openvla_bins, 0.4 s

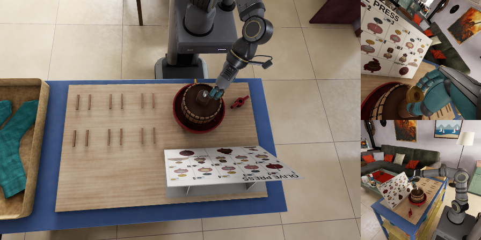R 126 -91 697, -10 32 94, -64 71 -30, 34, tips 13 11 104, 18 58 105, 3 59 106. Base. Camera 1692, 9 -31 -95

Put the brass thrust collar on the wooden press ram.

113 127 138 129 128 129 62 128 128 128 128 128 128 128 128 128 128 128 128
